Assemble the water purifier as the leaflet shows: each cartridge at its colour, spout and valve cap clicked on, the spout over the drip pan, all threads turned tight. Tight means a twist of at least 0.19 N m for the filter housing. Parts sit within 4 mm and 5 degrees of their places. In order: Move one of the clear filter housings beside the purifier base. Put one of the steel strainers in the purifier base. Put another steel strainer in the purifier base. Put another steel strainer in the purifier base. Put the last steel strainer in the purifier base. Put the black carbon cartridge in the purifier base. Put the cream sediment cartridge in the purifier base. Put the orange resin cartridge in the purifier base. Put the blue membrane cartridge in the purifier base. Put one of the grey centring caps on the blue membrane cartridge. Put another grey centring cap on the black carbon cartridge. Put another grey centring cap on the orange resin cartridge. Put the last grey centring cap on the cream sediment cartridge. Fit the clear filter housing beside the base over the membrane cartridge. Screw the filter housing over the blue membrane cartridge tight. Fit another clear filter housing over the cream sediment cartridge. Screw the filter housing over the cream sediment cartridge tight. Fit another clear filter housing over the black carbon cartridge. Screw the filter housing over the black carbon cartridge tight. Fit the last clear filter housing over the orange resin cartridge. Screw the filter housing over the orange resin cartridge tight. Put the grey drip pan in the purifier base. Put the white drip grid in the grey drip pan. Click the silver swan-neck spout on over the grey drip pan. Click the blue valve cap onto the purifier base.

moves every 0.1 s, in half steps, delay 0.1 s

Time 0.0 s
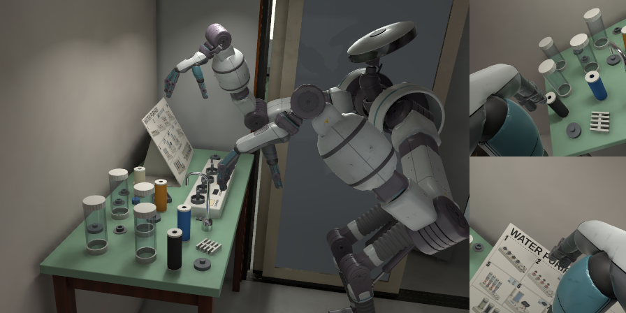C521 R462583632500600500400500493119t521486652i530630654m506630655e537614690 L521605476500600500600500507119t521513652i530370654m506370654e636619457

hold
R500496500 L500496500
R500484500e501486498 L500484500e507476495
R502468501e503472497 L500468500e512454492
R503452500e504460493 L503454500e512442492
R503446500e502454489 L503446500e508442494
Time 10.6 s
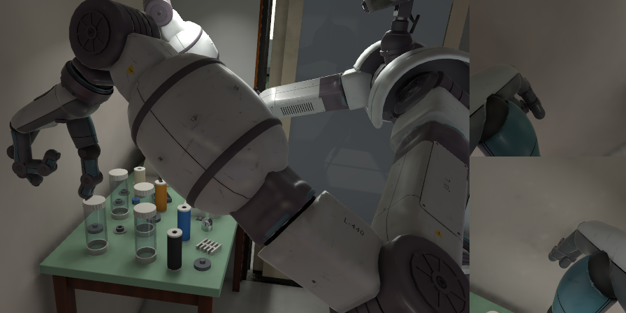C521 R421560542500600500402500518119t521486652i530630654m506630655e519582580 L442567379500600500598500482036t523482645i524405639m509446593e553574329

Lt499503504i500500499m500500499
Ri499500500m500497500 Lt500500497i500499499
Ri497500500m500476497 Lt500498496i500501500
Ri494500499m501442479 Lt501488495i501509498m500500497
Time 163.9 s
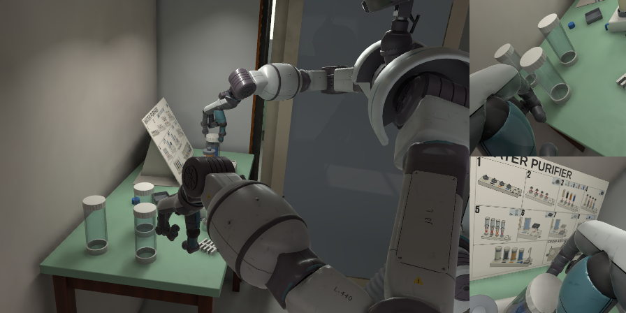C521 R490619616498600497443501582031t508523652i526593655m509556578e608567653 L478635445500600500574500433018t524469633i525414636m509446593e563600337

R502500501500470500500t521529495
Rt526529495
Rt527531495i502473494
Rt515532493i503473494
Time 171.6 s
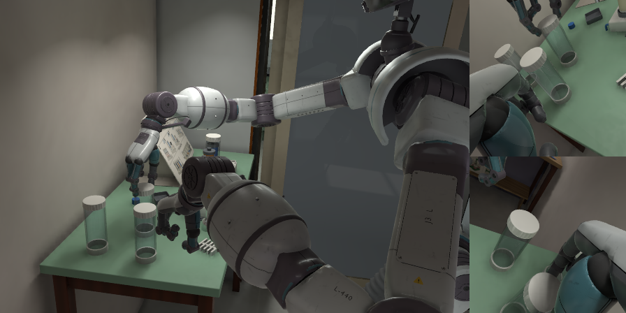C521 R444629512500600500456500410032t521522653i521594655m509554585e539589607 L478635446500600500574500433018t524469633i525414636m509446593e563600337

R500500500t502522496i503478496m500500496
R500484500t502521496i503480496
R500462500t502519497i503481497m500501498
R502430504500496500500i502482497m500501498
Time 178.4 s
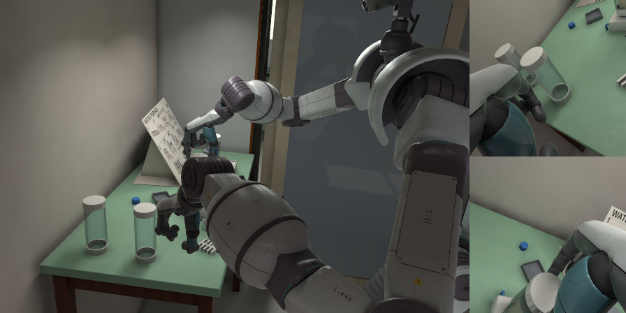C521 R482618551500600500403500523037t523519653i522597655m509556578e577589637 L478635445500600500574500433018t524469633i525414636m509446593e563600337

R499496502496402502500t500497500
R496498502494408500500t500499500i500501500
R496500502494412500500i500499500m500499506e520458523
R496498502494414500500t499501500m500499507
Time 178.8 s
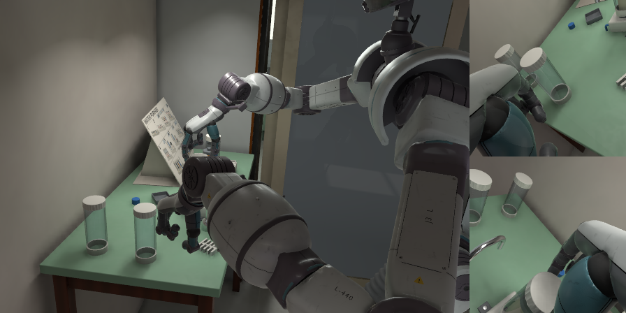C521 R482617551501600501410501456042t522516653i522600655m509556578e585581643 L478635445500600500574500433018t524469633i525414636m509446593e563600337

R497498500496416499500m500500507
R497500500496416499500m500500507
R496500499497412500500m499500507e451492483
R497500497498406499500m499499506
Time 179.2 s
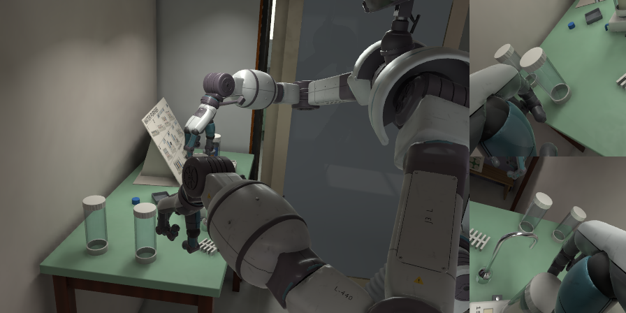C521 R482617551500600500451500413040t522517653i522599655m509555588e579579642 L478635446500600500574500433018t524469633i525414636m509446593e563600337

R497498497500400497500
R498498496500394497500
R500498497500392497500e401500440
R500498497503390497500
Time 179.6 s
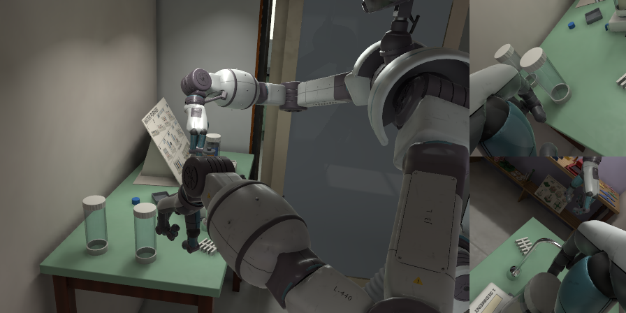C521 R482617551500600499521499402039t521517653i522599655m508554592e562580632 L478635446500600499574500433018t524469633i525414636m509446593e563601337

R500498497504390498500
R500500497503410497500
R500498497503450497500
hold
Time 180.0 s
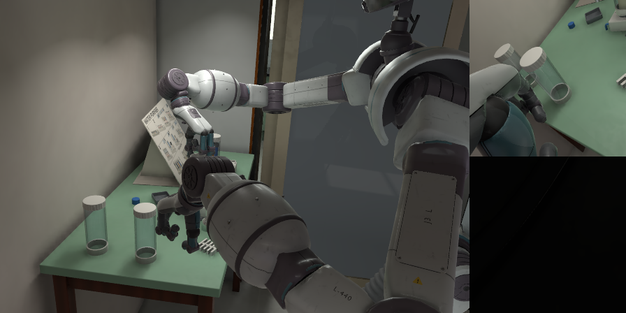C521 R482617550501600499578499437039t521517653i522599655m508554592e548580622 L478635445500600499574500433018t524469633i525414636m509446593e563600337

hold
hold
hold
R498500499501504498500t500501500i500499500e500484506
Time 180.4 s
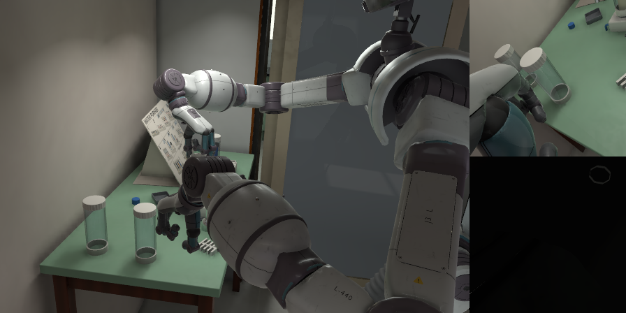C521 R482617551501600501579499439039t521517653i522599655m508554592e548579622 L478634446500600500574500433018t524469633i525414636m509446593e563600337

R498500499501508498500t500505500i500495500e502476513
R499498502500514500500t500508500e508472518
R500502503500526500500t500505500i500495500
R500498503499552502500t500500499i500499500
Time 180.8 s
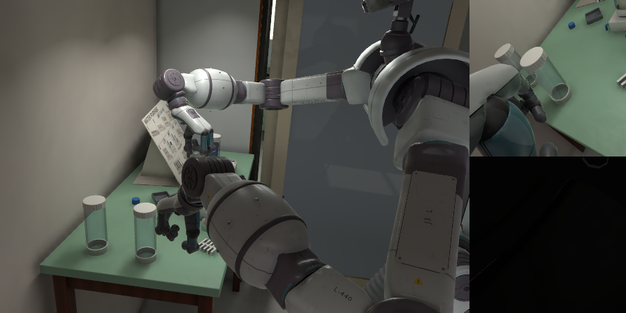C521 R482617550502600501574500433035t521520653i522596655m508554592e549575624 L478635445500600500574500433018t524469633i525414636m509446593e563600337

R502502501499578502500t501509498i501488498m501500498
R502500504499596502500t503522496i503477496m501500496
R500500506497602500500t504530494i504471493
R502498504497604500500m500500496
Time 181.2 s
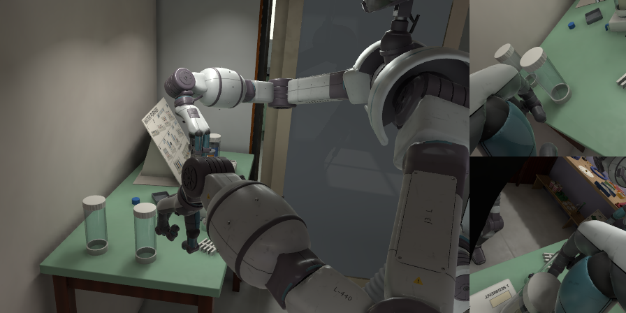C521 R481617551502600501527501404033t520521653i522594654m509554590e563577634 L478635446500600500574500433018t524469633i525414636m509446593e563600337

R502498504497604503500t504530494i504471493m500500496
R503498503497600503500m500500496
R505498504497592503500m500500496
R504498501497584503500m500500496e556478530
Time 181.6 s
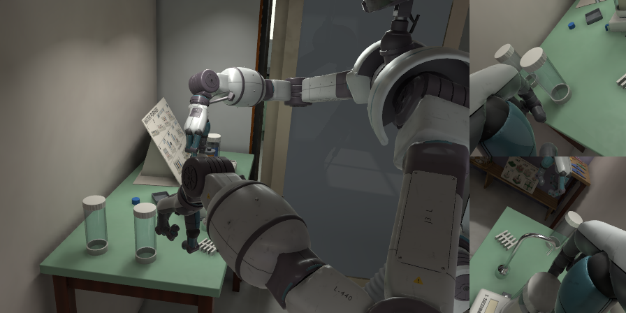C521 R481617551503600500457501410032t520522653i522594654m509555585e579575643 L478635446500600500574500433018t524469633i525414636m509446593e563600337

R504498501499580504500e541472523
R503498500500578503500m500500496
R504498498500580503500
R504500498500582503500
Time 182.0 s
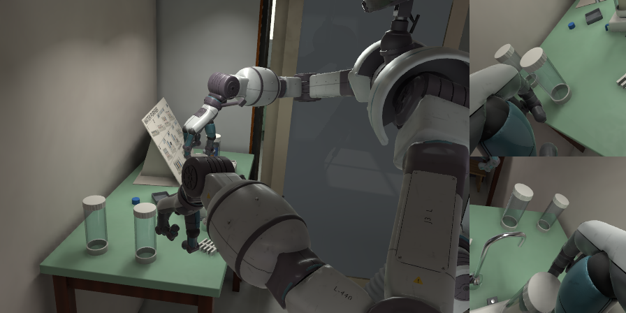C521 R482618552502600499415501447032t520522653i522594654m509555580e584572646 L478634446500600500574500433018t524469633i525414636m509446593e563600337

R504500498500584503500t505529493m500501499
R504500498500590503500e460530476
R503500497502596501500
R501498496502602501500
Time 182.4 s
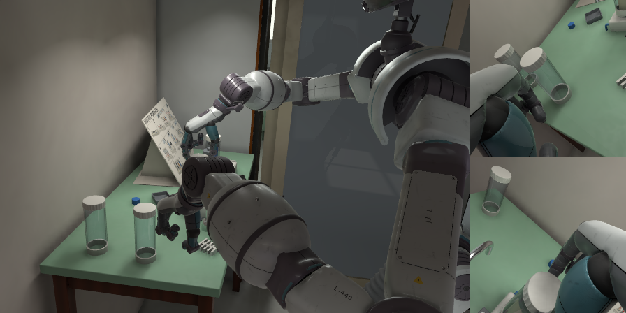C521 R482618552500600498400500506032t521522653i521594654m509555579e578578642 L478635446500600500574500433018t524469633i525414636m509446593e563601337

R501498496502598501500e412546436
R501498496504564501500
R500498494504526501500
R500498497
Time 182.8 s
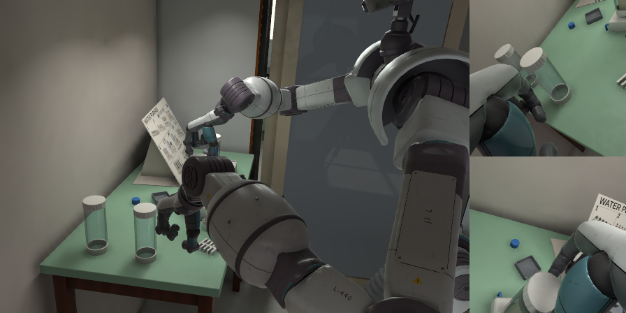C521 R483618552499600498418500557032t520522653i521594654m509556579e566584633 L478635446500600500574500433018t524469633i525414636m509446593e563600337

hold
R500500500500500500500
hold
hold
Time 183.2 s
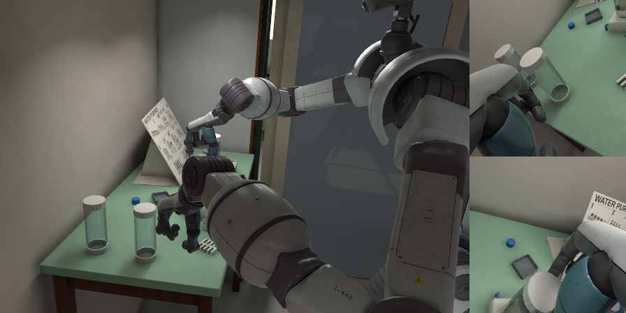C521 R483618552499600498418500558032t521522653i521594654m509556579e566584633 L478635446500600500574500433018t524469633i525414636m509446593e563600337

hold
R498498496502504501500t504525495i504475495
R497498495503506500500t501510499i501489499
R497498495503502500500t500499500i500501500
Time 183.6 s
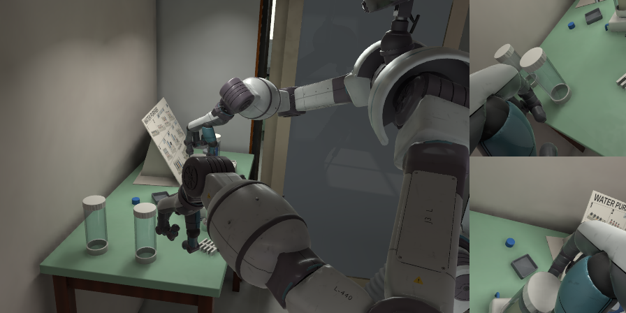C521 R483618552499600499420500560033t520522653i521594655m509556579e565585632 L478635446500600500574500433018t524469633i525414636m509446593e563600337

R497498497500488500500
R498500499500452500500
R499500502500416500500t501500500i501500500e575458558
R500500503499400502500t500498500i500501500
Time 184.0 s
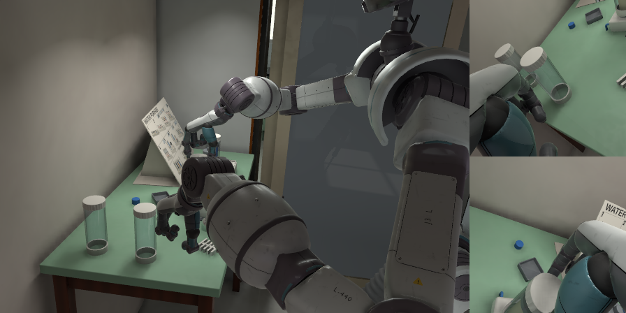C521 R482618551500600500405500532036t521520653i521596654m509556579e572581638 L478635445500600500574500433018t524469633i525414636m509446593e563600337

R499498504497400500500t500497500i500503500
R497498503497406500500t500497500
R496498502496410502500t500499500e543462527
R497500500494416500500t500499500i500499500m500499506e525458520
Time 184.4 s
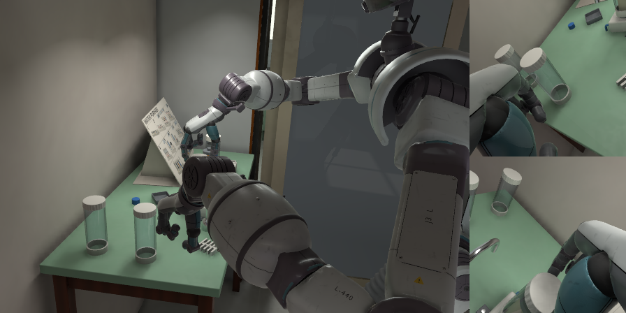C521 R482618551501600500406501465040t521517653i521599654m509556579e583573645 L478635446500600500574500433018t524469633i525414636m509446593e563600337

R499498502494420500500t500501500i500499500m500498509
R499500502496422499500m500499511
R499502502498420499500
R496500499498418499500m500501505
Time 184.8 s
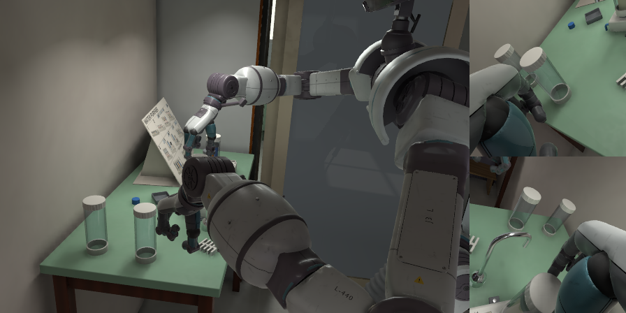C521 R482618551501600500439500420038t521517653i521598655m509554590e582569646 L478635446500600500574500433018t524469633i525414636m509446593e563600337

R496500499498416499500
R497500497500408497500e430514465
R500500497500398497500
R498498496500392497500m500500501
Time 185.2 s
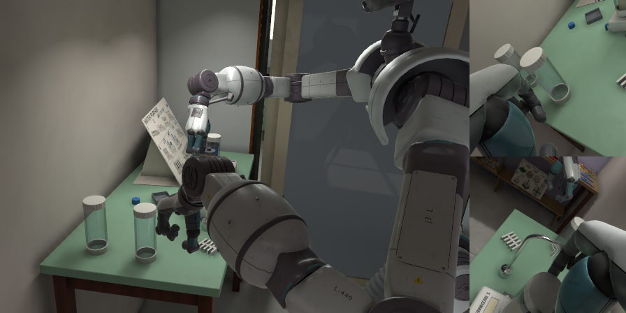C521 R482618551500600500500500400038t521518653i521598655m509555592e569572639 L478635446500600499574500433018t524469633i525414636m509446593e563600337

R498500496500392497500e400502438
R498498496503392497500e401482437
R503500497503394497500
R501498498503424497500e436486452
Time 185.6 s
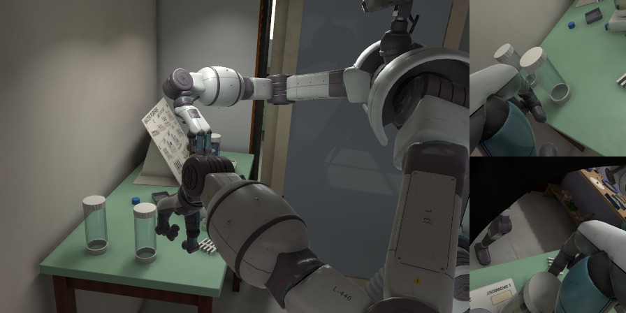C521 R481617551500600499569499428038t521518653i521598655m509555593e551572627 L478634446500600499574500433018t524469633i525414636m509446593e563600337

R501502498503466497500
R502498501504492498500
hold
Ri500499500
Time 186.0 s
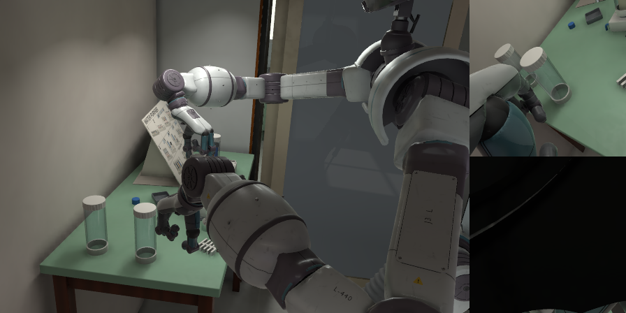C521 R482617551501600501579499439038t521518653i521598655m509555593e547571624 L478635446500600500574500433018t524469633i525414636m509446593e563600337

R500500500501502498500t500504500i500496500
R499500502501506498500t500505500i500495500
R500500503500512500500i500495500
R502500501500520500500t500501500i500498500
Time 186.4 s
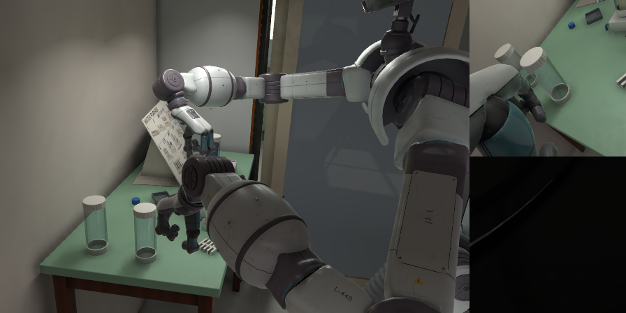C521 R482617551502600501576499436035t521520653i521596655m509555593e548571625 L478635445500600500574500433018t524469633i525414636m509446593e563600337

R502500501500546500500t502512499i502486498m500500497
R500502503500578500500t503523496i503476495m500499496e561502548
R500502506499598502500t503530494i504472494
R500500506499604502500t503529494m500500496
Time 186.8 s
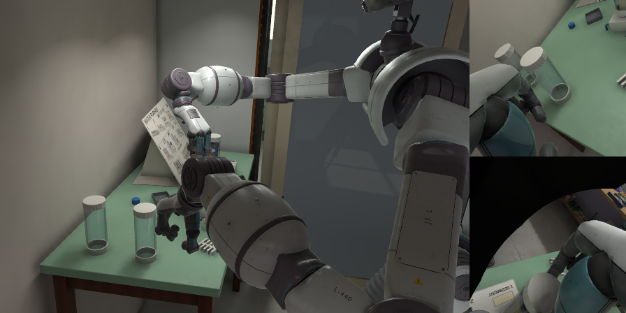C521 R482618551503600502538500408032t520521653i522594654m509554589e558571633 L478635445500600500574500433018t524469633i525414636m509446593e563600337

R500500506499606502500t504530494i505471494m500500496e598490562
R500500506497606503500i504471493m500500496
R503500505497598503500m500500496
R505500504497588503500
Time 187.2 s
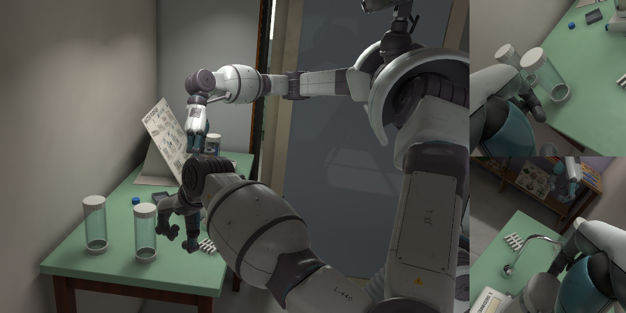C521 R481618551503600500467501406031t520522653i521594654m509554585e575569643 L478635445500600500574500433018t524469633i525414636m509446593e563600337

R503500503497582503500m500500496e554478526
R504500501500580503500e544490520
R504500501500578503500m500500497
R504500501500578503500
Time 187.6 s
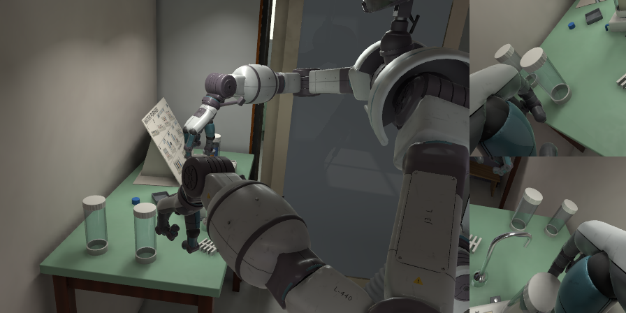C521 R482618552502600498421501439031t521522653i521594654m509554581e584567647 L478635445500600500574500433018t524469633i525414636m509446593e563601337

R504500501500580503500m500501498
R503500500500580503500
R503500500502586501500
R504500498502594501500
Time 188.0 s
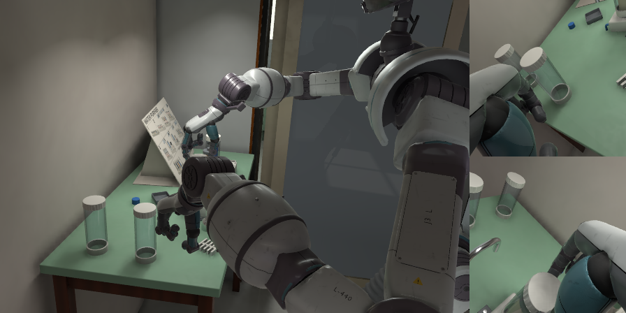C521 R482618552500600497400500492032t521522653i521594654m509555579e581571645 L478635446500600500574500433018t524469633i525414636m509446593e563601337

R503502497502600501500
R503500497503602500500e408542441
R503500497503576500500
R500500497504536501500
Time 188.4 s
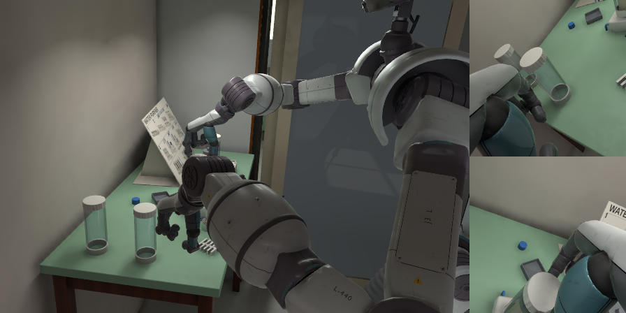C521 R482618552498600497416500554032t521522653i521594654m509555579e567579636 L478635446500600499574500433018t524469633i525414636m509446593e563600337

hold
hold
R500500500503504500500t504526494i504473494m500501500
Rt501512498i501488498
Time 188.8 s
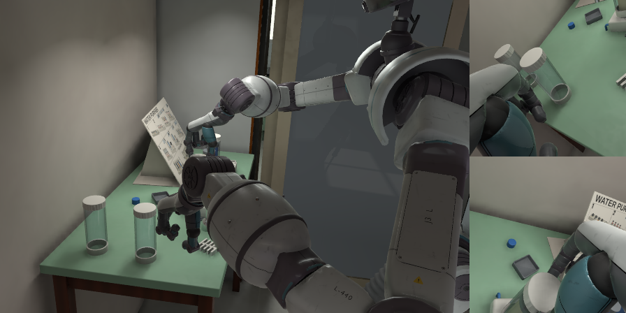C521 R483618552498600498419500558032t521522653i521594654m509555579e565580634 L478634446500600500574500433018t524469633i525414636m509446593e563600337

Rt499500500i500501500m500499500
R500500500500490500500m500499500
R499500502500452500500t500499500
R499500502500416500500i501500500e576460553
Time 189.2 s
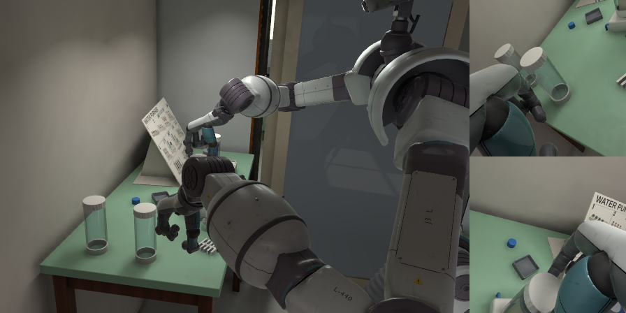C521 R482618551499600499412500548035t521520653i521596654m509555579e568579637 L478635445500600500574500433018t524469633i525414636m509446593e563600337

R500500503500400500500t500499500i500501500
R500498503497398500500t499497500i500503500
R499500502496406502500
R497498500496414502500t500498500i500502500e541464526
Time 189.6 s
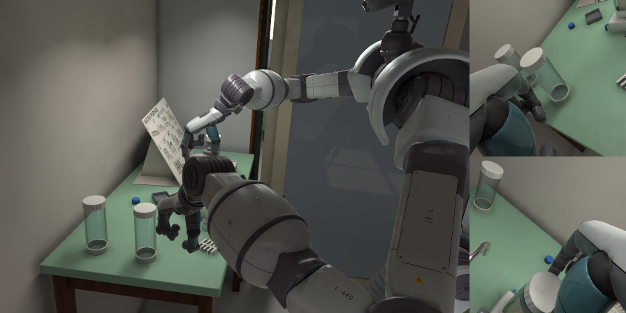C521 R482618552501600500402501480039t520518653i521599654m509555579e582571646 L478634446500600500574500433018t524469633i525414636m509446593e563600337

R497500500496418502500i500501500m500500502e521462516
R496498502496422499500i500499500m500499507
R496498502496424499500m500498509
R497500500496424499500m500499509
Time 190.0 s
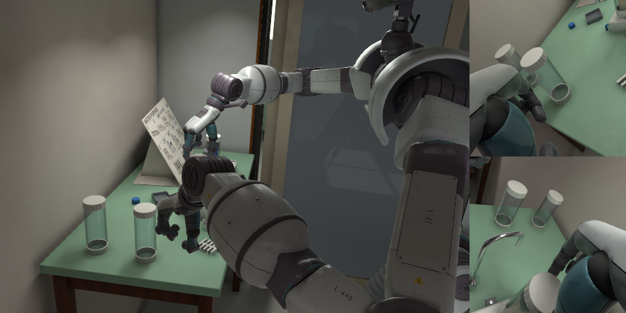C521 R482618552501600500428500431039t521517653i521599654m509553585e583566647 L478635445500600500574500433018t524469633i525414636m509446593e563600337

R497500497497420500500m500501507
R498500496498418499500e448504478
R497500497500410497500e431500469
R497498497500400497500m499500501
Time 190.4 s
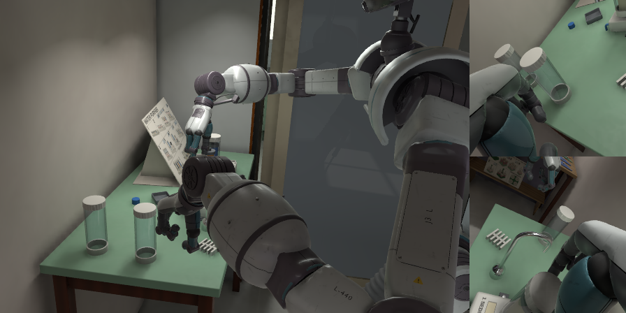C521 R482618552501600500478500402039t521517653i521599654m509554592e574566643 L478635446500600500574500433018t524469633i525414636m509446593e563600337

R498500496500392497500e404510445
R501502496500390497500m500500501
R500498497503390497500t501501500
R501498496503392497500e403496431
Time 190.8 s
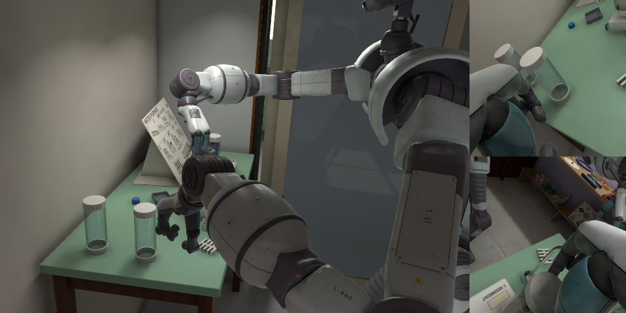C521 R482618551501600500552499414039t521517653i521599654m509554593e556569632 L478635446500600499574500433018t524469633i525414636m509446593e563600337

R500498494503418497500
R500498497503458497500
hold
hold
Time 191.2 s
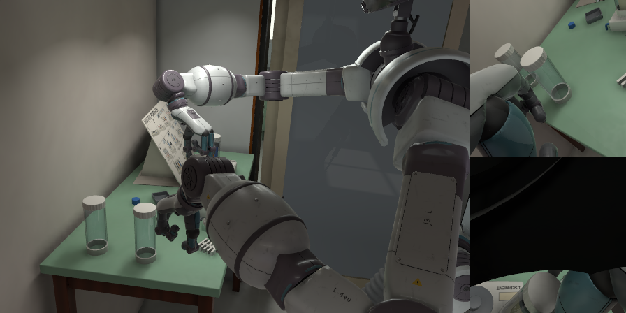C521 R482618551502600501579499439038t521518653i521599654m509554593e547568625 L478635445500600500574500433018t524469633i525414636m509446593e563600337

hold
hold
R500500497500504500500t500502500i500498500
R500502497500508500500t500505500i500495500
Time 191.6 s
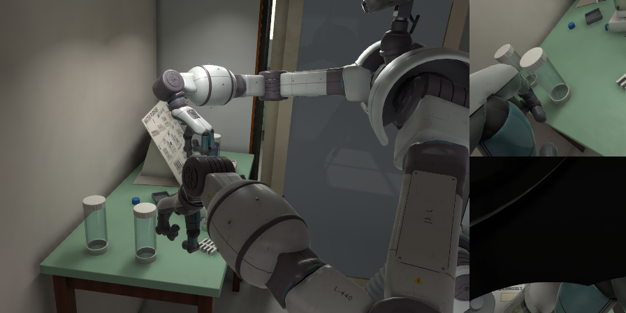C521 R482618551502600501579499439038t521518653i521598654m509554593e547568625 L478635445500600500574500433018t524469633i525414636m509446593e563600337

R500502500500516500500
R499500502500528500500t500499500i501495500
R499500502500556500500t501505500i501495500e543498535
R500500503500584500500t502516498i502484498m500500497
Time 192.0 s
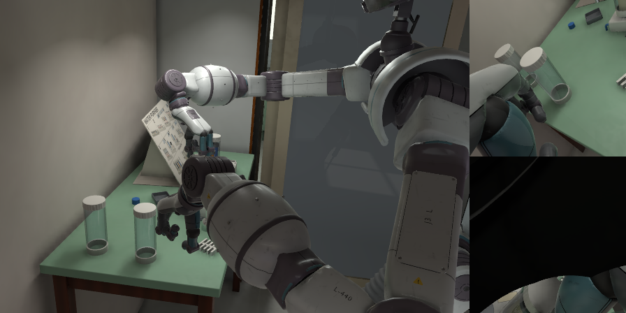C521 R482618550502600501563500423035t521519653i522595655m509554593e551568628 L478635445500600500574500433018t524469633i525414636m509446593e563600337

R500500506499602502500t502528495i503475495m500499496
R500500506499606502500t503530493i504472493e596494563
R502500504497604503500t503531493i504470493m500500496
R502500504497600503500m500500496
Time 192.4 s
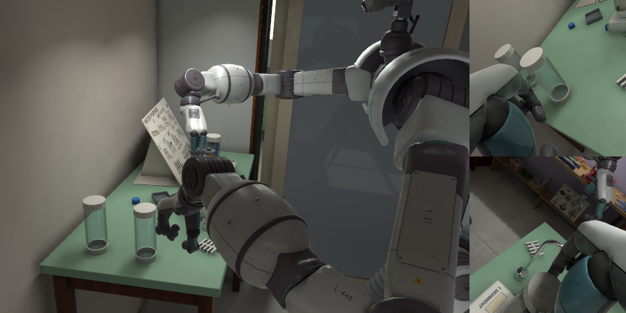C521 R481618551503600501496501400032t521522653i522594654m509554588e568567640 L478634446500600500574500433018t524469633i525414636m509446593e563600337

R503500503497592503500m500500496e578480542
R503500503497584503500m500500496
R503500503500578503500
R503500500500576503500t504530493m500500496
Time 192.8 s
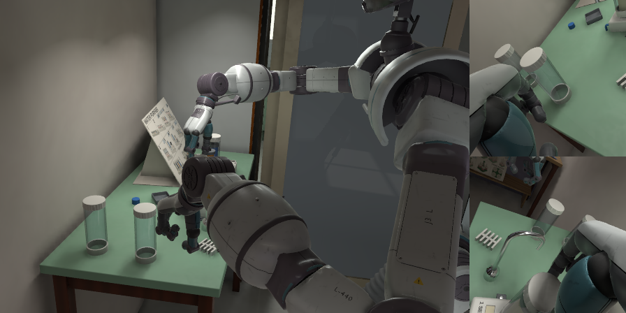C521 R482618552502600499439501421032t521522653i521594655m509554583e581563647 L478635446500600500574500433018t524469633i525414636m509446593e563600337

R503500500499574502500
R503500500499576502500m500501497
R503500500502578501500
R504500498502580501500
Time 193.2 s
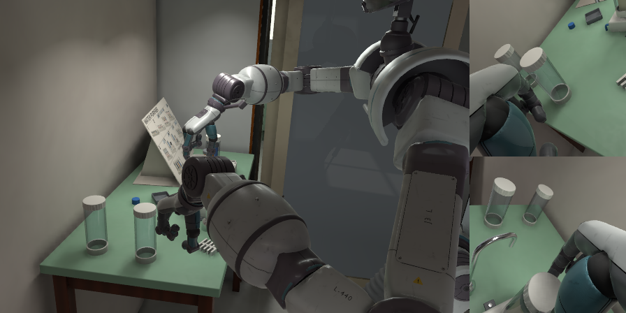C521 R482618552501600498407500463032t521522653i521594655m509555580e583565648 L478635446500600500574500433018t524469633i525414636m509446593e563600337

R504500498502586501500m500501499
R503500497502594501500
R503500497503600500500
R501500496503602500500
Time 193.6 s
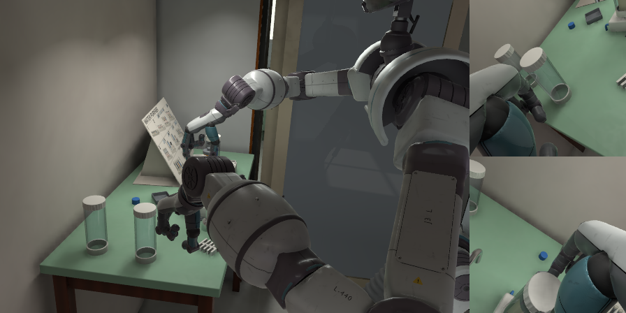C521 R482618552499600497404500527032t521522653i521594655m509556579e574572642 L478634446500600500574500433018t524469633i525414636m509446593e563601337

R501500496504576501500e423530448
R501500496506536500500
hold
hold
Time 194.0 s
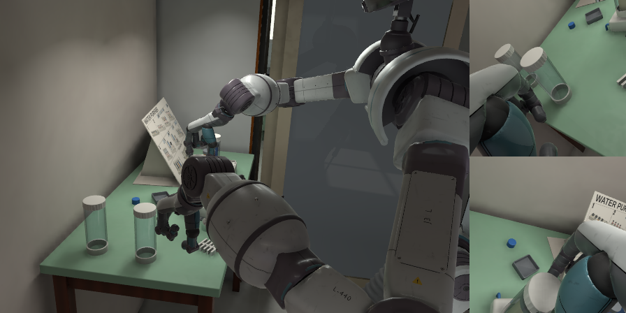C521 R483618552498600499418499558032t520522653i521594655m509556579e565576636 L478635446500600500574500433018t524469633i525414636m509446593e563600337

R498498499500504500500t505527494i504473494
R498500499500506500500t502512498i502487498
R498500499500502500500t499500500i500501500
R498500499501490498500
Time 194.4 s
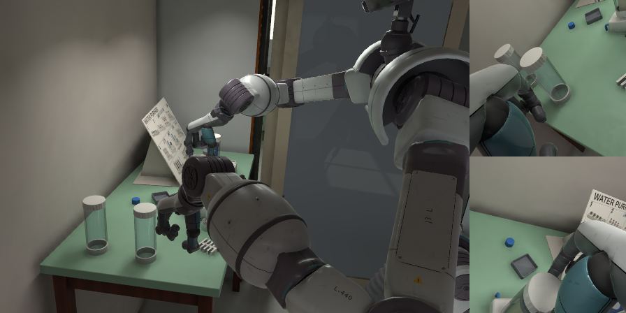C521 R482618552498600498420500559034t520521653i521595655m509556579e564576635 L478635446500600500574500433018t524469633i525414636m509446593e563600337

R498500499500452500500t500499500
R499500502500416500500i501500500
R500498506500400500500t500499500i500501500e589456557
R502500504499398502500t500497500i500504500
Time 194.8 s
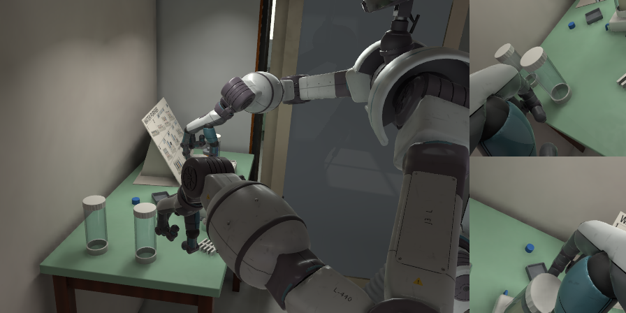C521 R482618551501600500401501515037t521519653i522597655m509556579e575571642 L478635445500600500574500433018t524469633i525414636m509446593e563600337

R499498502496406502500
R497500500494414500500
R494498500494418500500i500499500m500499502e521464516
R496500502497422500500m500499507
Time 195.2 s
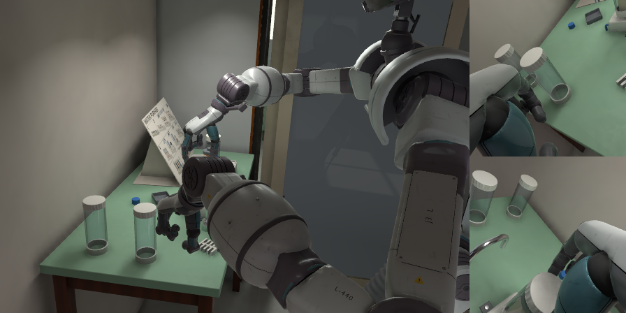C521 R482619551501600500412501453041t521517653i521600655m509555579e583564647 L478635445500600500574500433018t524469633i525414636m509446593e563600337

R497498503497424500500m500498509
R499500502496424499500t500501500m500499509
R497498500496422499500m500500507
R497500497498420499500t501501500e452500479
